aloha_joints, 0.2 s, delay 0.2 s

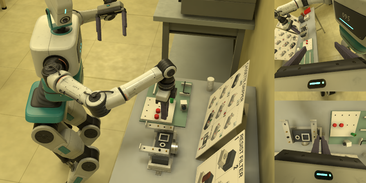R joints 98 52 -80 74 -89 107 -134, 526 -378 118, 0 0 -100, 39 92 0, 9. L joints 68 42 -22 128 -65 90 -25, 303 60 261, 1 -78 -63, -92 25 -32, 128. Torso joints 289. Base. Camera 368 -1552 1269, 3 76 -65, 100 -5 -2
[1.188, 0.731, -0.380, 2.241, -1.129, 1.571, -0.438, 1.00, 1.708, 0.903, -1.395, 1.296, -1.562, 1.868, -2.337, 0.07, 0.289, 0.000, 0.000, 0.000]

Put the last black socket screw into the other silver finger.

[1.187, 0.731, -0.380, 2.240, -1.128, 1.571, -0.438, 1.00, 1.699, 0.940, -1.398, 1.264, -1.586, 1.859, -2.613, 0.00, 0.289, 0.000, 0.000, 0.000]
